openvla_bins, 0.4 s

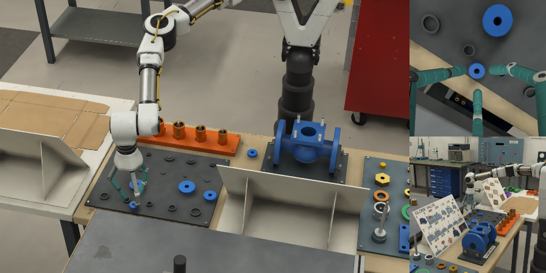R -222 190 1946, 2 76 65, 99 9 -13, 40, tips 0 -26 199, 23 13 199, -23 13 199. Base. Camera 1445, -2 -76 -65

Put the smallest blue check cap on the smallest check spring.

126 144 140 128 128 128 58 128 128 128 128 128 128 128 128 128 128 128 128
